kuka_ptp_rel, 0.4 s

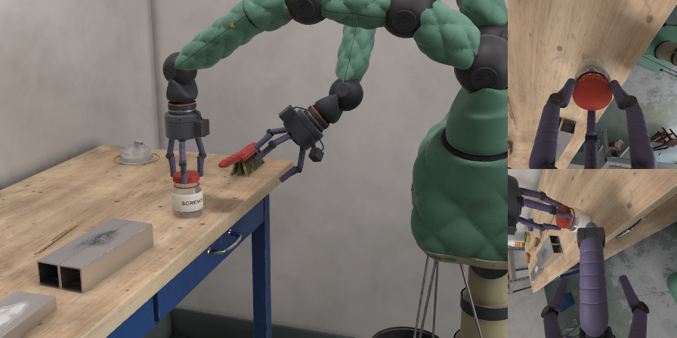R joints -35 31 46 96 34 -40 -2, 509 145 121, 71 29 -64, 3 -92 -39, 102. L joints 3 51 19 53 -24 58 149, 677 212 97, 0 0 -100, -65 -76 1, 59. Torso joints 357. Camera -55 1645 580, 35 -89 -28, -93 -36 -2

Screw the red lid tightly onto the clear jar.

R: PTP_REL {A1 0.04, A2 0.09, A3 -0.03, A4 -0.09, A5 0.00, A6 0.05, A7 -0.03}
L: PTP_REL {A1 0.20, A2 1.05, A3 -1.13, A4 0.71, A5 -0.16, A6 -0.62, A7 0.12}
L: GRIP(50.0)
